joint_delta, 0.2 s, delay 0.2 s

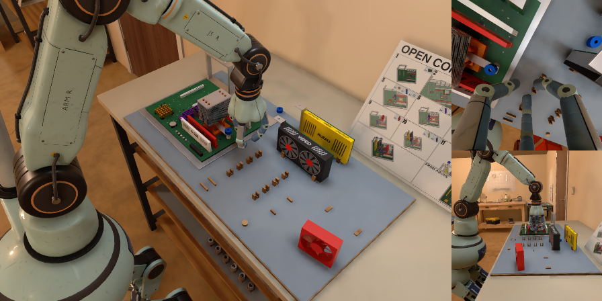R joints 10 13 110 5 46 77, 420 -64 69, 1 3 -100, -1 -100 -3, 26, tips 0 -22 147, 18 11 147, -18 10 146. Torso joints 208. Base. Camera -37 -581 726, 42 56 -71, 78 -63 -4

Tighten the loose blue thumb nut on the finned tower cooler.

R505499492520519398498t500501500i499499500m500500500 B500500500
